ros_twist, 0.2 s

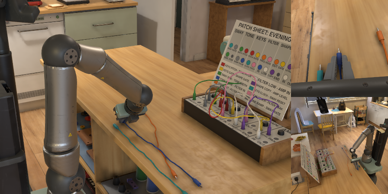R 351 243 16, 3 71 -70, 100 -5 0, 11. Base. Camera -234 -982 677, 45 80 -39, 87 -49 0

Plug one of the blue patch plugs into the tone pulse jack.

twist: {linear: {x: 0.003, y: -0.002, z: 0.065}, angular: {x: 0.00, y: 0.00, z: 0.00}}
gripper: {position: 0.000}
cmd_vel: {linear: {x: 0.000, y: 0.000}, angular: {z: 0.00}}
